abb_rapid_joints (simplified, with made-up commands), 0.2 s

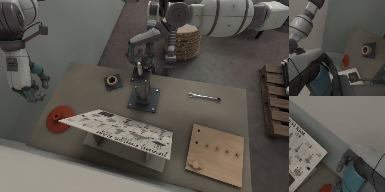R joints 147 55 -93 87 84 -73 29, 871 -356 302, 0 0 -100, 100 8 0, 4, tips 24 41 134, 27 76 136, 9 55 92. L joints 138 46 -87 127 67 -44 -11, 678 -42 248, 69 -12 -71, 6 99 -11, 0, tips 24 -47 131, 29 -67 135, 9 -56 77. Torso joints 286. Base. Camera 1070 89 789, -42 -13 -90, -16 98 -6
T_ROB_R: MoveAbsJ [147.1,55.1,-92.7,86.7,83.8,-72.6,28.7], v10, fine, tool0;
T_ROB_R: g_MoveTo 4.4;
T_ROB_R: Set_thumb [23.6,40.7,133.7];
T_ROB_R: Set_index [26.8,76.3,135.6];
T_ROB_R: Set_middle [8.9,54.6,92.4];
T_ROB_L: MoveAbsJ [137.6,46.3,-87.0,127.0,67.3,-43.6,-10.6], v10, fine, tool0;
T_ROB_L: g_MoveTo 0.0;
T_ROB_L: Set_thumb [24.0,-47.2,131.1];
T_ROB_L: Set_index [28.6,-66.7,134.9];
T_ROB_L: Set_middle [9.2,-56.1,76.6];
Set_torso [286.4];
Set_base [0.0,0.0,0.0];

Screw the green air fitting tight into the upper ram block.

T_ROB_R: MoveAbsJ [147.1,54.9,-93.1,86.6,83.8,-72.3,28.8], v20, fine, tool0;
T_ROB_R: g_MoveTo 4.3;
T_ROB_R: Set_thumb [23.1,40.2,133.4];
T_ROB_R: Set_index [26.8,76.2,135.6];
T_ROB_R: Set_middle [8.9,54.8,92.1];
T_ROB_L: MoveAbsJ [137.6,50.2,-87.7,127.0,70.7,-41.3,-15.6], v150, fine, tool0;
T_ROB_L: Set_thumb [25.0,-53.2,128.1];
T_ROB_L: Set_index [30.6,-59.7,130.9];
T_ROB_L: Set_middle [9.2,-55.3,82.7];
Set_torso [288.0];
Set_base [0.0,0.3,0.0];
